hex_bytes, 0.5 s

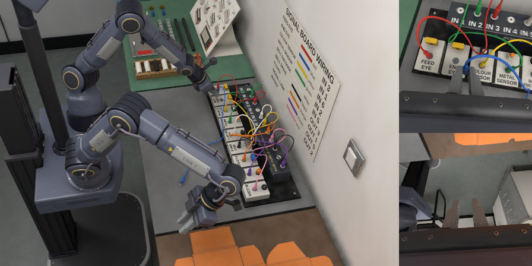R -17 1078 637, -55 82 -12, 21 0 -98, 22. L 102 1215 1359, 56 80 19, 31 1 -95, 10. Base. Camera 1328, 2 73 68, 100 -3 0

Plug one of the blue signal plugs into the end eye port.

800800800800800800CDB8497039EE82E98D7ABFFF800800800
